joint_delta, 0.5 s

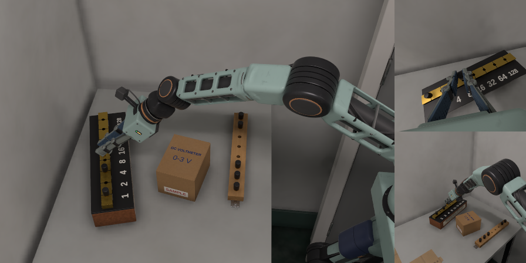R joints -2 51 -26 77 78 27 107, 810 -130 944, 71 4 -70, 5 -100 -1, 16. Torso joints 324. Base. Camera 472 706 1907, 7 -69 -72, -99 -10 0

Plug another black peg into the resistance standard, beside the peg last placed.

R508509514502517489476484 B500500500
